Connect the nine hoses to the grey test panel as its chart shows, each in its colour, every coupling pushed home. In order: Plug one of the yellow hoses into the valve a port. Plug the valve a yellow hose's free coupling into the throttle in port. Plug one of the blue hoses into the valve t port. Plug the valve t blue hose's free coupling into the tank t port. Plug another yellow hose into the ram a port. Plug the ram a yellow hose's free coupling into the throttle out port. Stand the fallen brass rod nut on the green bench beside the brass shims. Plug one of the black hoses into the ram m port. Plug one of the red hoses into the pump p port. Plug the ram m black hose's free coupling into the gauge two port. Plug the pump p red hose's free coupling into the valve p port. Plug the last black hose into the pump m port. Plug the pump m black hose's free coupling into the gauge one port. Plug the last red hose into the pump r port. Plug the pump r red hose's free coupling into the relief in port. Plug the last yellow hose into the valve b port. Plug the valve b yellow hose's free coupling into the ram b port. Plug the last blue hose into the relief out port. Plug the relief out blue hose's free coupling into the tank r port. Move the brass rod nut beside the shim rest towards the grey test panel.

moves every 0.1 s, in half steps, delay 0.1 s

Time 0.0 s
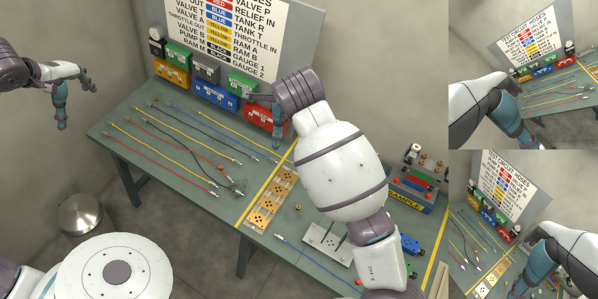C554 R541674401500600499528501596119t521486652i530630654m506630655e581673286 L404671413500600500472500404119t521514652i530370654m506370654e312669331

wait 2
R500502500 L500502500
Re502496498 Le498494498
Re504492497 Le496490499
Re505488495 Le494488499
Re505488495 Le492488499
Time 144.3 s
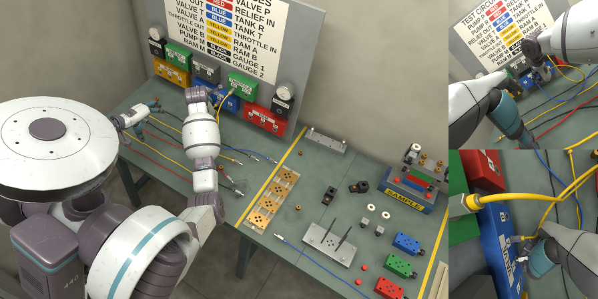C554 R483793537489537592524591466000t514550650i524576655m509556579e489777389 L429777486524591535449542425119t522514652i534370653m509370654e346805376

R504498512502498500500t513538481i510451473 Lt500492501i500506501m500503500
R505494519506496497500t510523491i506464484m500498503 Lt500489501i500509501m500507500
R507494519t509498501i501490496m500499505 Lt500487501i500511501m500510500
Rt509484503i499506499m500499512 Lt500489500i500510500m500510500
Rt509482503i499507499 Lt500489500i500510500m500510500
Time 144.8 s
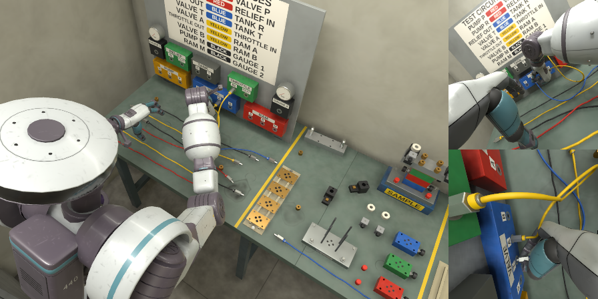C554 R483793537489536593525591467000t513550650i524577655m509555580e490777389 L429776486524591535449542425108t522505653i534378655m509375654e346805376

R501498504t505485502i499508500 L500502502t499489500i500511500m500511500
R498490478t506485503m499500503 L498496500499494494500t499489500i500511500m500511500
R496482450502496498500t506488502e518526463 L498488498498488486500t500489500i500511500m500511500e502502486
R494476426502488498500t502496501e554528445 L499482496499484480500t500489500i500511500m500511500e493500483
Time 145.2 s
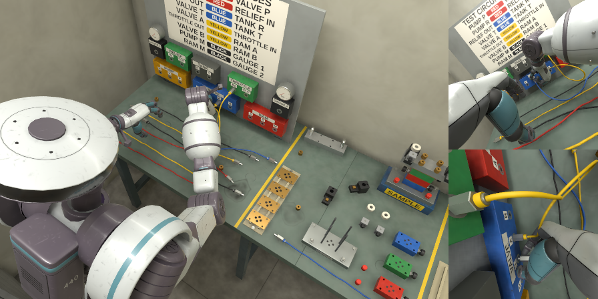C554 R483791537488535593526591469017t522532653i523585654m509554591e490777388 L429776487525590535451543424077t521489653i534394655m509390654e347805375

R488472413501478496500t498503500i500499501e572526434 L497476496498480476500t500490500i500511500m500511500e495500479
R481472410503468495500t498505499i500498500e568524430 L498476498498476472500t500491500i500511500m500511500e496498476
R476472411503464495500t498505499i500498500e558522432 L500474498497474470500t500492500i500505500m500511500e493498479
R476474411501462496500e554520433 L498476498498476472500t500499500i500505500m500504500e493498479
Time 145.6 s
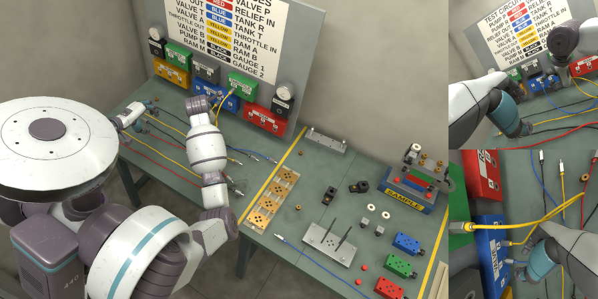C554 R481785520477534591532591475019t522530654i523585655m508554592e502783375 L429771486535586537471548417050t521477653i534408655m509404654e346805371

R479470410503460495500e556514434 L498480502498478474500t500498500i500503500m500504500e495498483
R497470407503462495500e564508431 L501488504499486484500t500498500i500503500m500503500e498500490
R512472409503466495500 L502496502501494494500t500497500m500502500e501500496
R513480441502476498500 Lt501500500
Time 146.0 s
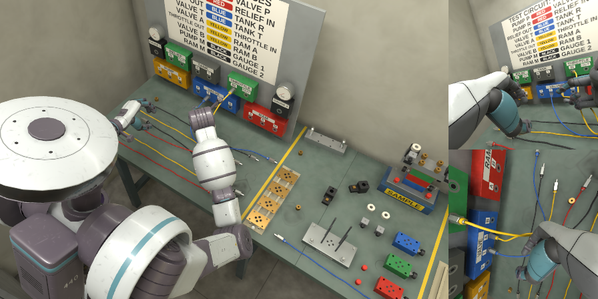C554 R476779500455533583541590487016t522533653i523584655m508554592e514786361 L429767487544579542493550414041t521473653i534413655m509411654e345805368

Lt500499500i500501500m501500500
R498500500 Lt501493499i500504499m500504499
Lt500499500i500499500m500501500
Li500499500
